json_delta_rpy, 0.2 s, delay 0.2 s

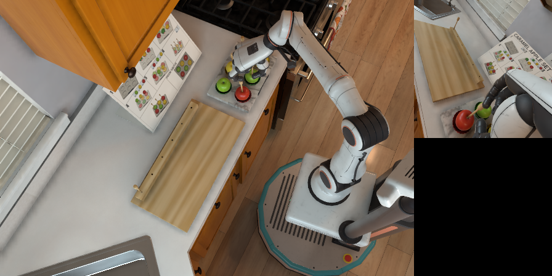R 481 -226 152, 1 1 -100, 87 49 2, 13, tips 24 43 155, 24 93 159, 9 62 105, -14 57 94, -30 55 85. Base. Camera 274 475 1460, 19 -30 -93, -93 -35 -8

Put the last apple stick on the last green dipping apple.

{"arm": {"position": {"x": 19.7, "y": 41.5, "z": 2.0}, "index": {"index_x": 1.0, "index_y": -4.5, "index_z": -3.2}}}
